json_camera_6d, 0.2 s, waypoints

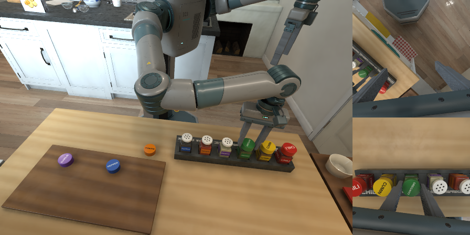R 261 95 641, -6 73 68, -97 -21 14, 46. L 409 -240 691, -5 73 68, 65 -49 57, 128. Base. Camera 593, 5 -73 -68
{"right": {"position": [0.261, 0.095, 0.641], "rotation": [-0.247, 0.651, -0.718, -0.967, -0.208, 0.144], "gripper": 0.046}, "left": {"position": [0.409, -0.240, 0.691], "rotation": [-0.755, -0.477, 0.450, 0.654, -0.492, 0.575], "gripper": 0.128}, "base": [0.000, 0.000, 0.000]}

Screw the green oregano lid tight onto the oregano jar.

{"right": {"position": [0.261, 0.096, 0.642], "rotation": [-0.734, 0.435, -0.522, -0.677, -0.531, 0.510], "gripper": 0.036}, "left": {"position": [0.409, -0.240, 0.691], "rotation": [-0.755, -0.477, 0.450, 0.654, -0.492, 0.575], "gripper": 0.128}, "base": [0.000, 0.000, 0.000]}
